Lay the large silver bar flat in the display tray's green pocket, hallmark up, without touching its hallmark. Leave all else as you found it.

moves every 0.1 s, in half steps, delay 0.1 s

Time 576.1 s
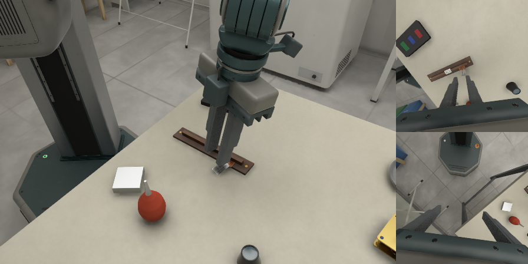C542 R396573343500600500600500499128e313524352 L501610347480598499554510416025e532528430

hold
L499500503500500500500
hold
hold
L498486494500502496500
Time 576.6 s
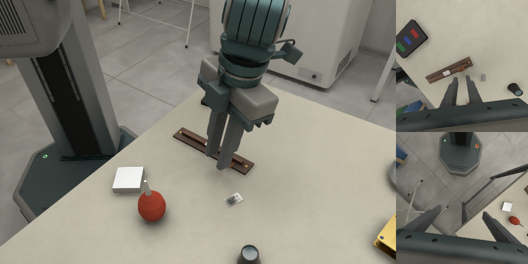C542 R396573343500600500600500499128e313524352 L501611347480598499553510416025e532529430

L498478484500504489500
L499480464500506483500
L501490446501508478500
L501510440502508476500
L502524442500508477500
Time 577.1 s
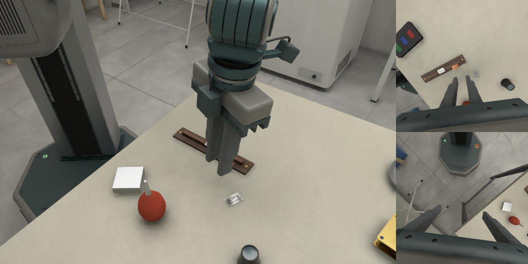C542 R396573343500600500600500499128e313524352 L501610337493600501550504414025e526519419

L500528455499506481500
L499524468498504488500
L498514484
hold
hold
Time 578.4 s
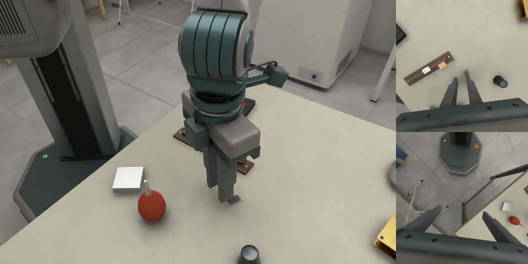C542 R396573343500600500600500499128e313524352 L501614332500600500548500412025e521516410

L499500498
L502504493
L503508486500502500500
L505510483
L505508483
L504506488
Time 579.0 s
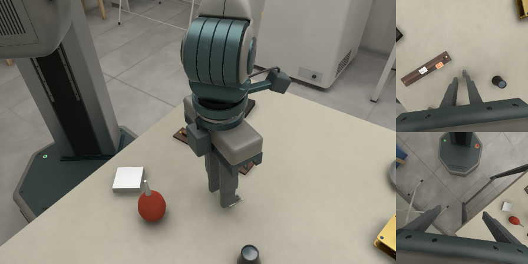C542 R396573343500600500600500499128e313524352 L502616329500600500547500412025e519517407

hold
hold
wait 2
L498500501
L500502500
L500504500
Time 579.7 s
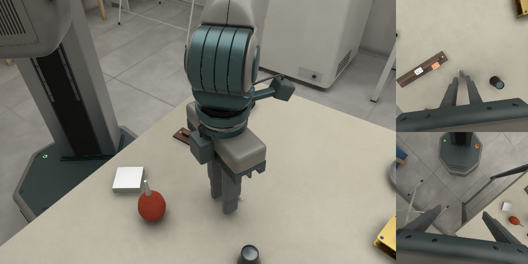C542 R396573343500600500600500499128e313524352 L503617328500600500547500412025e519518405

L498504501
L498504501
hold
L499502503
L499502503
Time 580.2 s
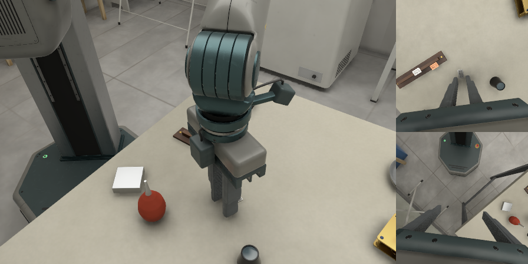C542 R396573343500600500600500499128e313524352 L503618327500600500547500412025e519518405

L499504503
L499504503
L499506503
L499498503
hold
hold
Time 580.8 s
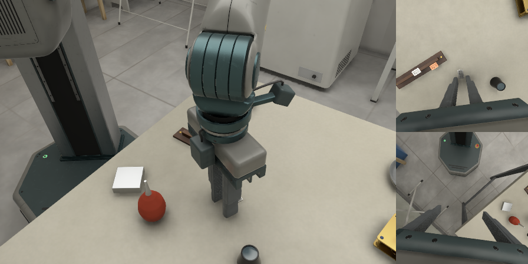C542 R396573343500600500600500499128e313524352 L503618328500600500547500412025e519518405

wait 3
L499498503500498500497
hold
L497498503500500500497
L499498503500500500497
L498498501500500500497
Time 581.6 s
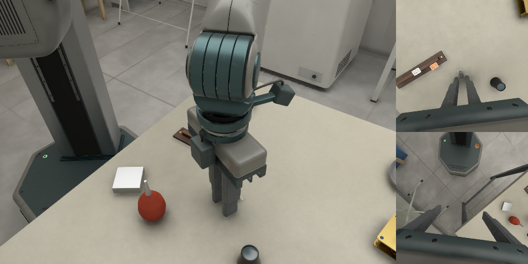C542 R396573343500600500600500499128e313524352 L503618328500600500548500412017e519518405

L498498501500500500497
L498498501500500500497
hold
L499486503
L499468503
L497452520498496501500
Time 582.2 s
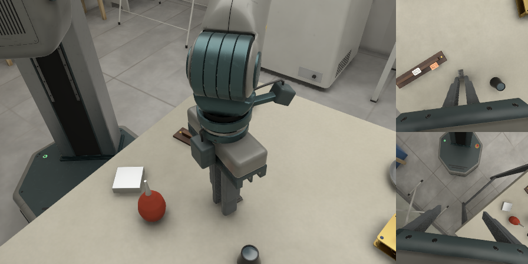C542 R396574343500600500600500499128e313524352 L503617328500600500548500412016e519518406

L493446551496490501500
L493454586495482504500
L494464611493476505500
L492478616492474507500e568574631
L492486605492476507500e564604621
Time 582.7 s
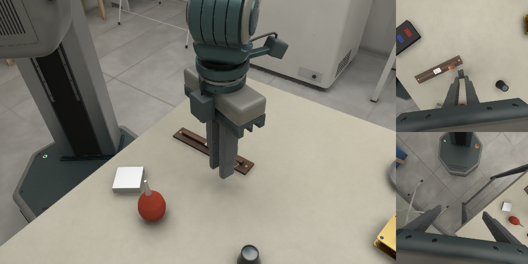C542 R396573343500600500600500499128e313524352 L502608347497600494560497420016e529521427

L492492593494480507500e557640603
L493494584495480504500e544672580
L491496580495482504500e529702562
L492498577494482502500
L493498579494482502500e494678534
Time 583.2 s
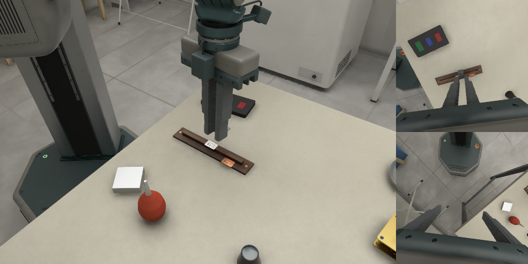C542 R396574343500600500600500499128e313524352 L501607363494599487571495429016e538560445

L493498590494480502500e484648544
L495500606494474502500e479624565
L496502617492472503500e474606584
L496504617492472503500e473582593
L497504601494476502500e476554590
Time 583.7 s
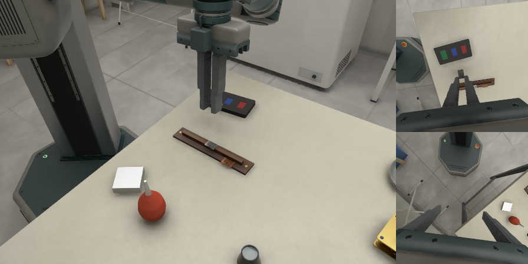C542 R396573343500600500600500499128e313524352 L499607385494598479582493444016e533589459

L498504580498484501500e484528578
L497502555500490500500e490508555
L498502530
hold
hold
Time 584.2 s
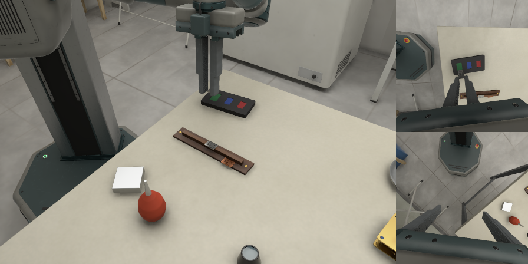C542 R396573343500600500600500499128e313524352 L499608393495597478586493449016e531593470

hold
L501506508500502500496e496502512
L502514512500502500509e495506525
L505520513e492510531
L505522513498500501500e490508536
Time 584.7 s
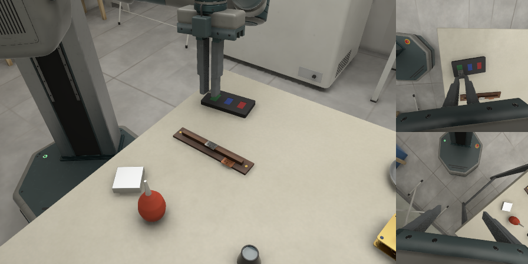C542 R396574343500600500600500499128e313524352 L500611395495598478585493448016e530593473

L503520509498500501509e492502531
L500516506500500500509e498494529
L500510504500500500509e501488519
L499506503e501486515
L499502503500500500509e502490510
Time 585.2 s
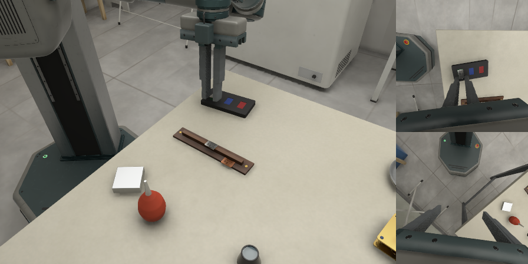C542 R396574343500600500600500499128e313524352 L501614396495597478585493448017e529592478

hold
hold
L498498501
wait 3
L497498503e501494504
L495498504501500502500e503488508
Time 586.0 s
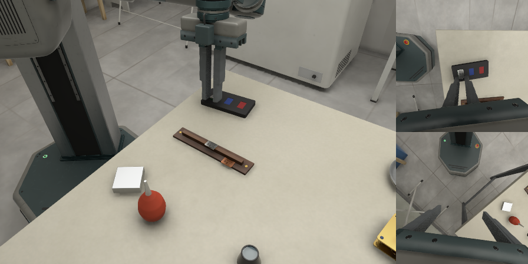C542 R396574343500600500600500499128e313524352 L501614396495597478585493448017e530591479

L493498505e503482509
L495496504501500502509e503480509
Le503486508
L499498503
L500500504
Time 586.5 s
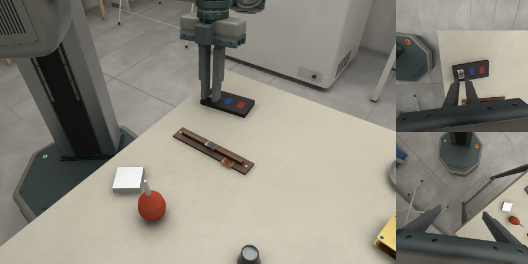C542 R396573343500600500600500499128e313524352 L500614396493597479585494448017e530588481

L500498506502500499500
L500498504
hold
hold
hold
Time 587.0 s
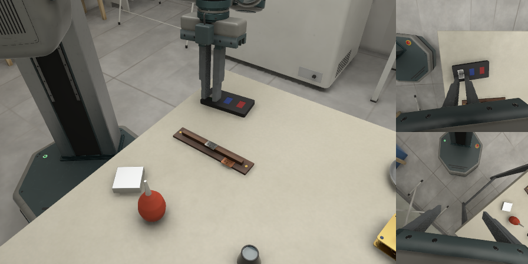C542 R396573343500600500600500499128e313524352 L500615397494598480585495448017e530588481

L499498503499500498510
L499498503499500498506
L499494503
L498482501
L498464501502500499519
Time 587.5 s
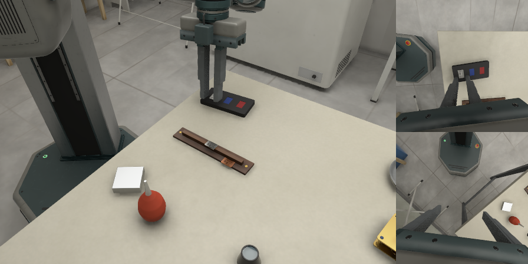C542 R396573343500600500600500499128e313524352 L500614397494598480585494448023e530588481

L498442501512500498500
L498426501519500495500
L498418501525500493500
L499420503525500493500e529406423
L497432503521500492500e521410441
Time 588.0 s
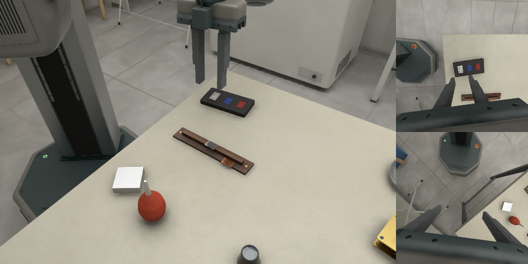C542 R396574343500600500600500499128e313524352 L501601397497599490585497448042e536574467

L497448503517500494500e515418465
L496470501
hold
L498494501
hold
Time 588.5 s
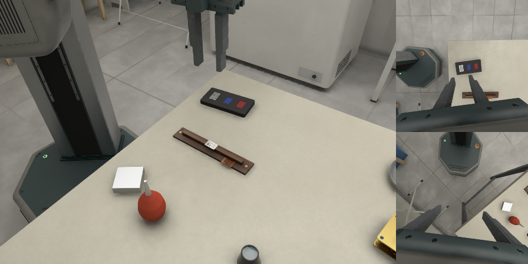C542 R396573343500600500600500499128e313524352 L500593397500600499585499448042e538564463

hold
hold
hold
hold
hold
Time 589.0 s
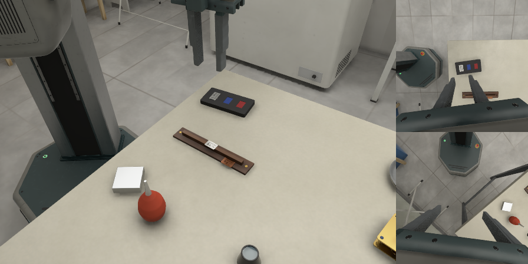C542 R396573343500600500600500499128e313524352 L500593397500600499585499448042e538564463

hold
hold
hold
hold
hold
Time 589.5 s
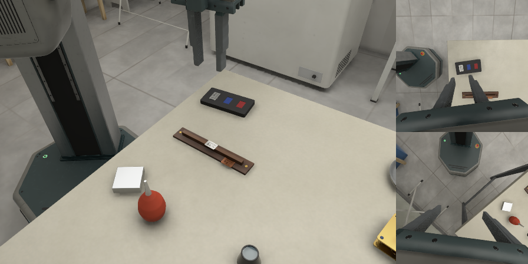C542 R396573343500600500600500499128e313524352 L500593397500600499585499448042e538564463

done
